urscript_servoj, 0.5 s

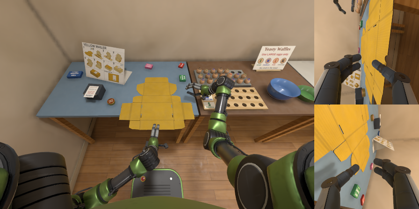R joints 19 27 83 31 -104 -77, 668 -230 946, 38 86 -34, 11 32 94, 33, tips 0 -26 146, 12 24 147, -12 24 147. L joints -57 -24 128 -27 -78 48, 399 4 885, 96 -15 -23, -23 4 -97, 24, tips 0 21 144, 12 -21 146, -12 -21 146. Torso joints 580. Base. Camera 104 0 1574, 57 0 -82, 0 -100 0
servoj([0.3377, 0.4773, 1.4479, 0.5403, -1.8155, -1.3507]) # right
rq_move(188) # right
set_thumb([0.000, -0.026, 0.146]) # right
set_index([0.012, 0.024, 0.147]) # right
set_middle([-0.012, 0.024, 0.147]) # right
servoj([-1.0007, -0.4273, 2.2261, -0.4771, -1.3642, 0.8338]) # left
rq_move(206) # left
set_thumb([0.000, 0.021, 0.144]) # left
set_index([0.012, -0.021, 0.146]) # left
set_middle([-0.012, -0.021, 0.146]) # left
set_torso([0.580])
set_base([0.000, 0.000, 0.0000])

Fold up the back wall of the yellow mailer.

servoj([0.3367, 0.4756, 1.4513, 0.5394, -1.8158, -1.3485]) # right
rq_move(186) # right
set_index([0.012, 0.025, 0.147]) # right
set_middle([-0.012, 0.025, 0.147]) # right
servoj([-1.1774, -0.2808, 1.9190, -0.5753, -1.2902, 1.0711]) # left
rq_move(194) # left
set_thumb([0.000, 0.025, 0.145]) # left
set_index([0.012, -0.023, 0.147]) # left
set_middle([-0.012, -0.023, 0.147]) # left
set_base([0.000, 0.000, -0.0002])
